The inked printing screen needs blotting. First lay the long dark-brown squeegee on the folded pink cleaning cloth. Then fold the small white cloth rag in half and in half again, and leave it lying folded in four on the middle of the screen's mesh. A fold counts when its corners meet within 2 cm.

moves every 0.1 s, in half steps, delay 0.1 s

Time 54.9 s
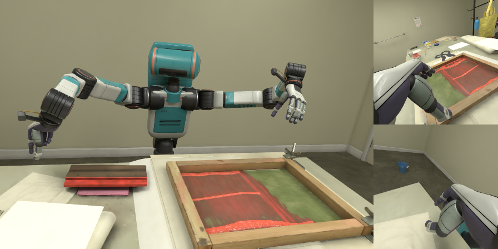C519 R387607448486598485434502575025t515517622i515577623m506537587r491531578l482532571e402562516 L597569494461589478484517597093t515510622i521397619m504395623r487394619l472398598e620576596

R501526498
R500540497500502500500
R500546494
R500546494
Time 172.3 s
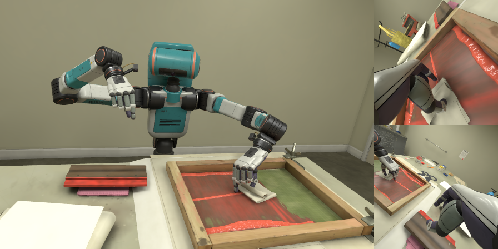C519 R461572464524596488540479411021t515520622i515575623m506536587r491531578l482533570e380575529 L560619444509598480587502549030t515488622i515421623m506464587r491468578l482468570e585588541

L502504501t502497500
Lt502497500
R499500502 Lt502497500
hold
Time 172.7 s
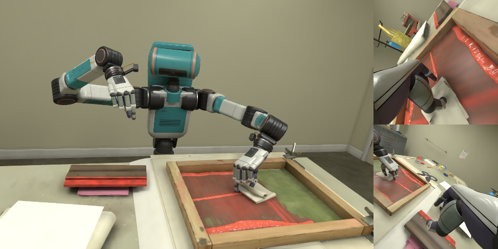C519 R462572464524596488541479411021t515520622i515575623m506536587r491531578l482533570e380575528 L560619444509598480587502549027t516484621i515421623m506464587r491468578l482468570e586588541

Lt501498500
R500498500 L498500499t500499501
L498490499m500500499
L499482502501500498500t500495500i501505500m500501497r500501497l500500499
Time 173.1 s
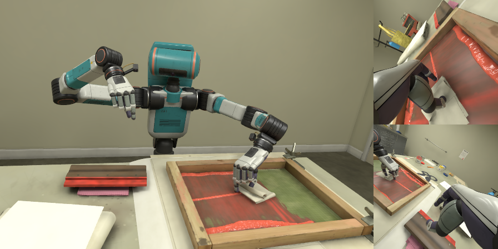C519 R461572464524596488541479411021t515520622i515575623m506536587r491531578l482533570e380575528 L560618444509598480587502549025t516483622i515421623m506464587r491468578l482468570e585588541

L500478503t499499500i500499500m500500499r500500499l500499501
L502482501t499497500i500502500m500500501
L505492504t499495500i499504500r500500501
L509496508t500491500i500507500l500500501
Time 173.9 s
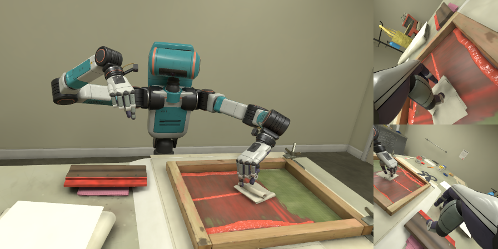C519 R461572464524596488541479411021t515520622i515575623m506536587r491531578l482533570e380575528 L563615446510598481587501549010t515474622i515433623m506464587r491468579l482468570e588587543

L503506505t500499500i499500500m500499500r500500499l500500501
L500508500t500499500i500499500m500499500l500500501
R500500500 L498512499t501494499i501505499m500501498r500501497l501500499
R500500500 L498512499t500501501i500497501m500500501r499500500l500500501
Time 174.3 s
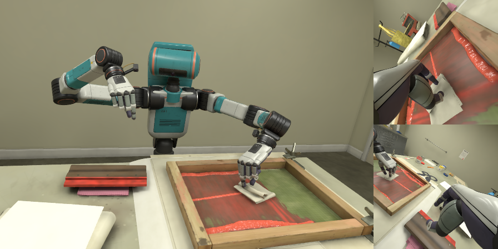C519 R461572464524596488541479411021t515520622i515575623m506536587r491531578l482533570e380575528 L564617447509598481587501549004t516470621i516437622m506464586r491469578l482468570e588588543

L498510499m500500501r500500501
L498510499i499494501r500500501e502500501
L499510502e505500504
L503508503t500501500
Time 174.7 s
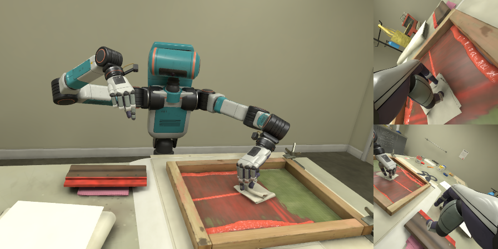C519 R461572464524596488540479411021t515520622i515575623m506536587r491531578l482533570e380575528 L563619447510598480587501549007t515471622i515433623m506464587r491469578l481468570e589588543

L503508503
Lt501502501
Lt501503501
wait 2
R500498500 L504506501t502506501i500498500
L506506502
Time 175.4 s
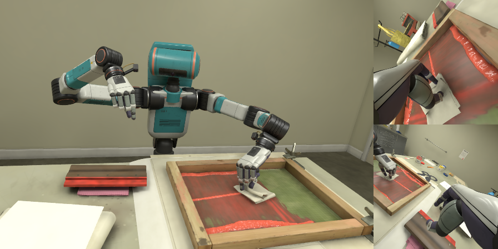C519 R461572464524596488541479411021t515520622i515575623m506536587r491531578l482533570e380575528 L563619447510598480587501549007t514471621i515433623m506464587r491469578l481468570e589588544

L507506504t502509501i500495500
Lt502506501i500497500
L506508502t502510501i500494499
L507508504503500500500t502506501i499498499
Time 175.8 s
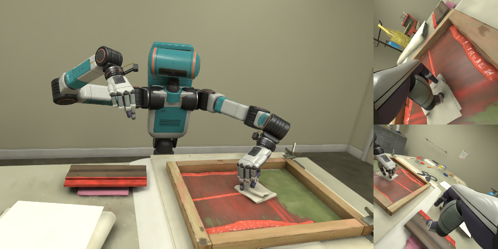C519 R461572464524596488541479411021t515520622i515575623m506536587r491531578l482533570e380575528 L564619447510598480587501549013t514475621i515429623m506464587r491469578l481468570e589589544

Lt503510501i500496500
L506506502501500498500t503510501
Lt503510501
hold
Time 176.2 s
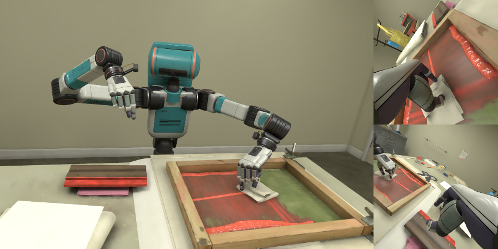C519 R461572464524596488541479411021t515520622i515575623m506536587r491531578l482533570e380575528 L565619448511598481587500549022t515482622i515425623m506464587r491469578l481468570e589588544

Lt501496500i500503500m500500499
Lt501487498i501510499m500501496r500501496l501500497
R503500500t500501500i500499500 Lt501480496i501516498m500502496l502501496
R515504497497496500500t501505500i501496500m500500499r500500499l501500500 L502498501t502483497i501514498m500502496r500501496
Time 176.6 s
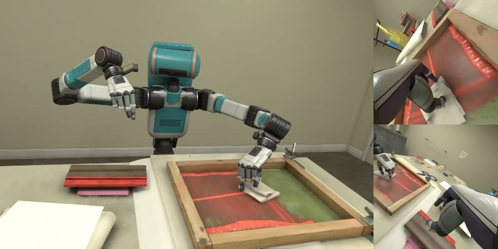C519 R461572464524596488540479411021t515520622i515575623m506536587r491531578l482533570e380575529 L565619448511598481587500549014t514477621i516431623m506464585r491469577l482468569e589588544

R533510492496490499500t500501500i500499500m500500499 L503486500t501492499i500506499m500502496r500501496l502500496
R552514489494484498500t500501500i500499500e517502483 L503474500t500499501i500499500m500502496r500501496l502500496
R567518486491482498500t500506499i500493499m500499498r500499498l501499499e526500475 L503472503499500502500t500502502l501500497
R584526482489478498500t500502500i500498500m500500501r499500500l500500501e536506467 L508480509496496507500t500504501i500495501m500500499r500500499l501500501
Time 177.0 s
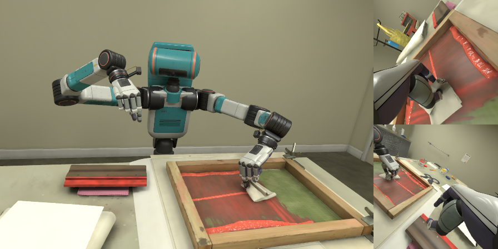C519 R470575462526596487548476416017t515523622i515573623m506536586r492531578l482533570e384575524 L565616448510598481587500549000t516466620i516439621m506467580r492470573l483469563e589586544

R595530481489474498500t500502500i500499500m500500501r499500500l500500501 L515490513494492513500t500506501i499494501m500499503r500499503l500499505
R599530480487472497500t501506499i501495500m500499499r500500498l501500499 L518494516493488518500t500507501i499493501m500499505r500498505l499499505
R596530480485472495500t500501500i499500500m500500501r501500500l501500501 L520494517492488519500t499503502i499494501m500497507r500499505l499498506
R596530480485472495500t500502501i500497500 L520492517490488521500i499498500l499499504
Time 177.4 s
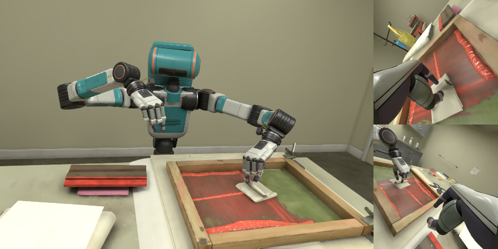C519 R491581457530594484563468429008t515528621i516568623m506535586r491531577l482532569e395579515 L568613450502597477583511555008t516472621i516433622m506466583r492469576l483468567e597590551

R598530478486472498500t500501500i500498500m500501500l500500501e565516461 L520492517490488521500t500497500i500501500
R598530478486472498500t500508498i501491499m500499497r500499497l501500498e568516463 L521494518492488519500t500496500i500503500
R599532480487472497500t500501500i500499500m500501500r499500500l500501501e570518468 L520494517493488518500t500495500
R598536481488474495500t500502501i500498500 L517494514494490516500i500502500
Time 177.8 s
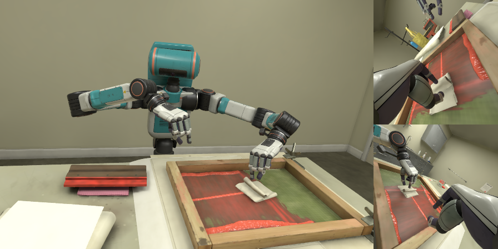C519 R513588453535592482576461448002t515532621i516563622m506536585r492531577l482532569e411582507 L572612454490595470575527561007t515470622i515433623m506464587r492469579l482468570e604595559

R595538481490480497500t500501500i500496499m500501501r499500500l500500501 L512494510494494513500t500498500i501504500
R594544483494488498500t500507498i501489498m500499497r500499497l501499498 Lt500497499i500504500m500500499r500500499
R592546484t500501500i500501500m500500501r500500499l501500500 L503500503499498502500t501491497i501509498m500501497r500500497l501500498
R591550486t500503500i500499500m500500501 Lt500501500i500501500m499500500r500500499l500500501
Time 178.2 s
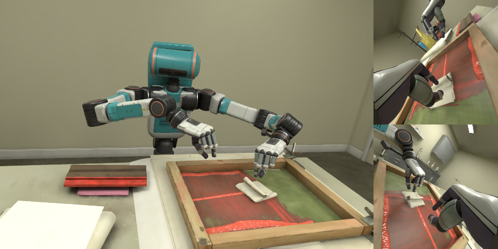C519 R534597448539590482581457461000t515535620i517557621m506536585r491531577l482532569e429588502 L574611455484593466570534563001t515466622i516437622m506464586r492469578l482468570e606597562

R587550488498502499500t499497502i499506501r500501501l500501502e577514493 Lt500503501m500500501
R576546491t500498501 L499498502
R562536492
R546530492t500499500 L497500500
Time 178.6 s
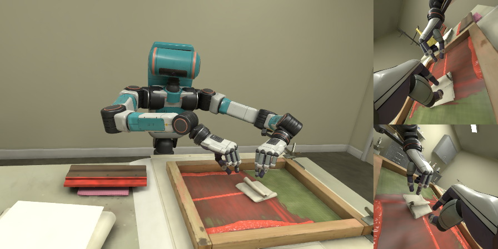C519 R553608446540590482581456461001t515533622i516562622m506536586r491532578l482532570e445592501 L575611456485593466569535563001t515467622i516437622m506464587r492469578l482468570e606597563

R531518495 L497500500
R514506499
hold
L500498500
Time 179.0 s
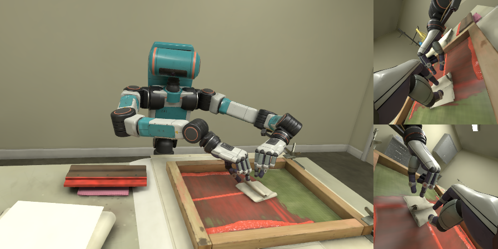C519 R558611445540590481581456461002t515533622i516563622m506536586r491532578l482532570e449593502 L574611455485593466570534563002t515467622i516437622m506464587r492469578l482468571e606597562

hold
L502498501i500499500
Lt514495500i499487501m499497507r499499501
Lt537479493i501461497m498475528r498494515l500499502
Lt547462479i505437482m497428534r493454539l492481525
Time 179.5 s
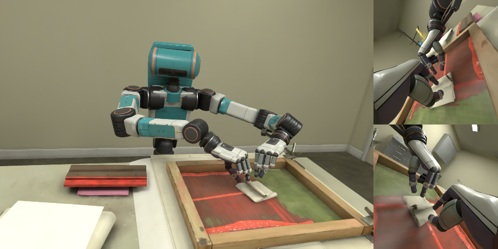C519 R558611445540590481581456461002t515533622i516563622m506536586r491532578l482532570e449593502 L574611455485593466570535563004t523465622i515430623m506462591r491468579l482468571e606597562

R500500500 Lt535449464i508439471m498403511r493415530l482443530
Lt505446458i509463476m500415483r493405502l476422510
Lt491463470r497437483l485436491
L490490499499502502500t490483486i504484486m501490492r499473483l495471487
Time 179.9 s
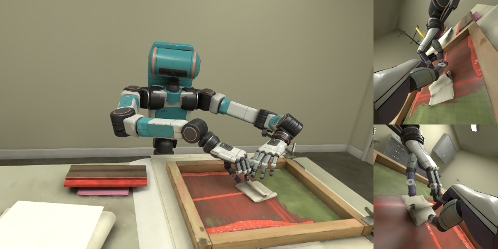C519 R557611444540590481580455460001t515533622i516560622m506536586r491532578l482532570e448593501 L576612456486593467569534564020t567406581i521379610m504362608r483378610l461403599e607597563

Lt495499500i500496497m501502502l501492493
Ri500504500 Lt498513509i497522512m500529515r501515510l501502501
Ri499505501 Lt490527513i496552515m501578507r503561517l505530514
Lt479539509i499565507m502592481r506589497l514565505
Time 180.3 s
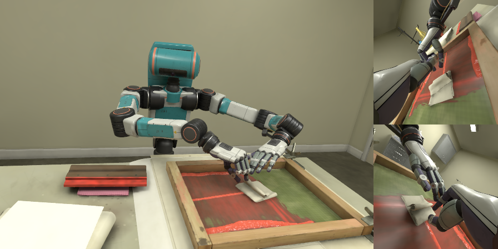C519 R558611445540590481580456461001t515533622i516562622m506536586r491532578l482532570e449593502 L575611456485593466569534563006t556404582i519390616m504377617r483374606l460389590e606597562

Ri500501500 Lt468545496i500551500m502567471r507581471l518572483
Ri500499500 Lt476532496m502528473r503545467l511550471
Ri500498500 Lt487518495m501509487r501515481l508520476
Lt494504497i500502500m501504492r502505488
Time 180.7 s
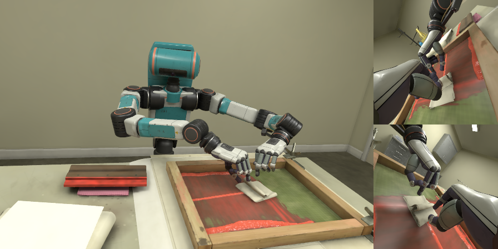C519 R558612445540590481581456461002t515533622i516564622m506536586r491532578l482532570e449593501 L575611455485593466570534563000t526452584i517447620m506460593r490465587l477466578e606597562

Ri500499500 Lt498502499i500502499l502501495
Rt514504500i500508501m499503507r500500501 Lt498502499m500501498
Rt537520493i501540497m498525529r499507516l499502506
Rt547538479i503565481m497572534r494546539l492520526 Lt498500498
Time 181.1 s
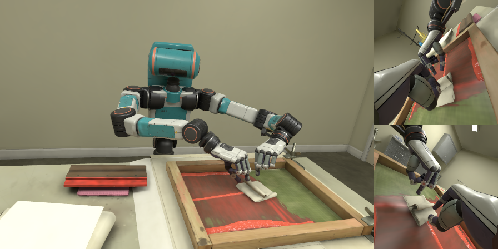C519 R558612445540590481581456461003t523534622i516568623m506538591r491532579l482532571e449593502 L574611455484593466570534563000t522455582i518450619m506463587r491468578l480468571e606597562

R502498501t536552464i507565469m499597510r492584529l481557529
Rt505554458m500585483r493594501l477577508 L502498501
Rt493537470i508514487m501547476l485563489
Rt491520482i505503497m501511492r500527484l493530485 Lt500500499i499497501
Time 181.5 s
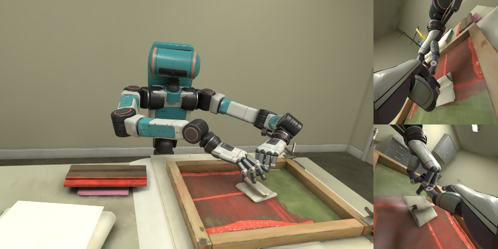C519 R558612445539590481581456461036t569588586i522638595m504639607r483622610l461597599e449593502 L575611455485593466569535563000t521455581i518451619m506463587r492468578l481468571e606597562

Rt492506497i500491509m500494505r500507493l500509493 L492502501i500500501
Rt492489508i493465524m499464520r501485510l501496503
Rt485474512i492434527m500419510r503439517l506467515
Rt474462508i495429516m502407483r506411497l515433505
